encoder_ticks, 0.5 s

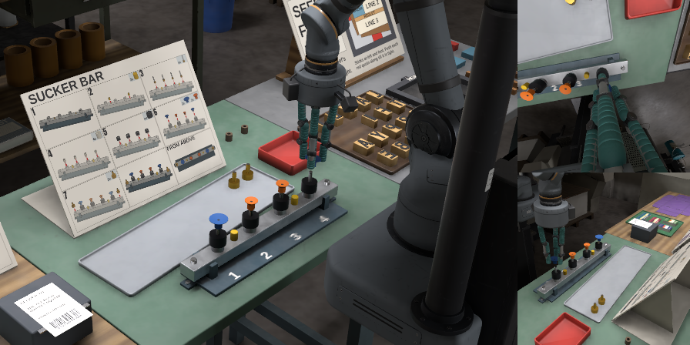R joints 58 -53 19 123 -12 44 -49, 438 -159 142, 0 0 -100, 55 -84 0, 30. Torso joints 822. Camera -468 1065 1046, 55 -64 -53, -74 -67 5
2708,1443,2261,3451,1915,2552,1485,30,822

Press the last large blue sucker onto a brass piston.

2708,1444,2272,3454,1918,2537,1490,29,822
